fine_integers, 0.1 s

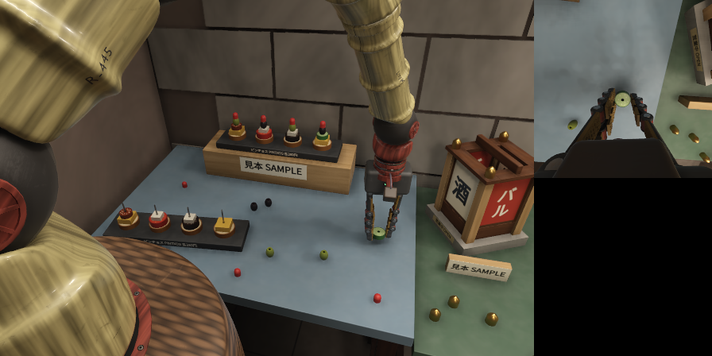R 641 -253 42, 1 0 -100, 21 -98 0, 30. Base. Camera -76 -282 685, 75 32 -58, 36 -93 -5
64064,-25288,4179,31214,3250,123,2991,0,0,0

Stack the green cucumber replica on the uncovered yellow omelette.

62980,-21398,7006,31224,3236,68,2609,21,0,0
